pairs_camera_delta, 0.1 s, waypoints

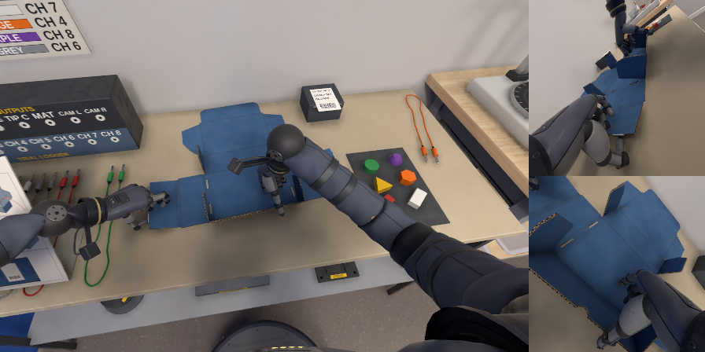R 20 60 673, 15 84 51, -34 -44 83, 70, tips 15 -13 123, 15 102 124, 7 43 74, -10 40 66, -21 39 59. L -284 101 679, 21 42 88, -72 68 -15, 29, tips 16 -16 107, 16 -77 107, 6 -44 74, -10 -40 66, -21 -39 59. Camera 617, 0 -59 -81

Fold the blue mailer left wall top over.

R: position x=+1 y=+2 z=+6 rotation rx=-0.9 ry=+0.5 rz=-0.2 grip=-3 thumb thumb_x=+0 thumb_y=+7 thumb_z=+2 index index_x=+1 index_y=+8 index_z=-3 middle middle_x=+0 middle_y=+0 middle_z=+0 ring ring_x=+0 ring_y=+0 ring_z=+0 little little_x=+0 little_y=+0 little_z=+0 | L: position x=+14 y=-11 z=+12 rotation rx=+0.2 ry=+3.2 rz=+4.4 grip=-1 thumb thumb_x=+0 thumb_y=+0 thumb_z=+0 index index_x=+0 index_y=+0 index_z=+0 middle middle_x=+0 middle_y=+0 middle_z=+0 ring ring_x=+0 ring_y=+0 ring_z=+0 little little_x=+0 little_y=+0 little_z=+1
